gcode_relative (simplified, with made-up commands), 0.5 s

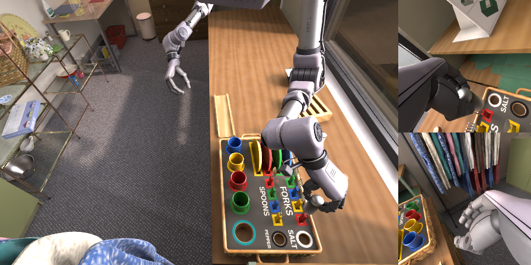R 176 -155 273, 9 72 -69, 96 -25 -14, 26, tips 15 26 125, 22 67 125, 5 67 125, -13 68 122, -33 68 109. L 427 451 268, 4 -1 -100, -17 -99 0, 25, tips 15 -28 125, 22 -67 125, 5 -67 125, -12 -43 56, -28 -41 50. Base. Camera 751 333 851, -51 -39 -77, -52 85 -9

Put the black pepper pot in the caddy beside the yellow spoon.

T1 G91 G1 X0.0 Y0.0 Z0.0 A0.0 B0.0 C0.0 S25.8
T2 G91 G1 X68.5 Y-25.7 Z-79.1 A0.4 B1.8 C-15.7 S9.9
